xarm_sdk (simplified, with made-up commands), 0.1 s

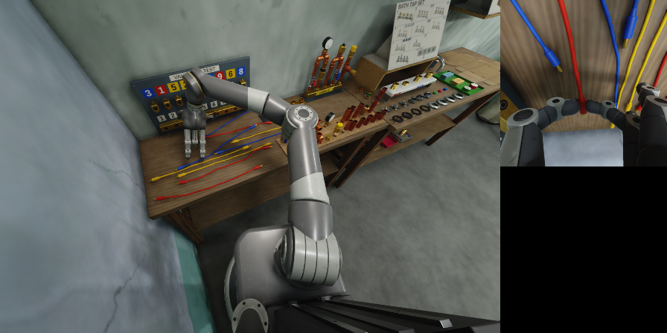R 610 355 63, -12 30 -95, -98 -21 6, 8, tips 0 -19 157, 30 100 175, 0 13 161, -30 94 177. Base. Camera 11 149 691, 56 -6 -83, -11 -99 0
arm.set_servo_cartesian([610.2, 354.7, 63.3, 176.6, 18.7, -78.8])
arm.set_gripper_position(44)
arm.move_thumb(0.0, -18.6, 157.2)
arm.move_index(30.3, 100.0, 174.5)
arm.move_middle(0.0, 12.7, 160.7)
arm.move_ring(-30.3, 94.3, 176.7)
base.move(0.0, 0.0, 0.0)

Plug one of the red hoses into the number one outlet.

arm.set_servo_cartesian([605.7, 357.1, 115.3, 175.8, 21.9, -87.1])
arm.set_gripper_position(0)
arm.move_thumb(0.0, -13.0, 155.0)
arm.move_index(30.3, 99.3, 174.9)
arm.move_middle(0.0, 0.7, 153.7)
arm.move_ring(-30.3, 94.2, 176.8)
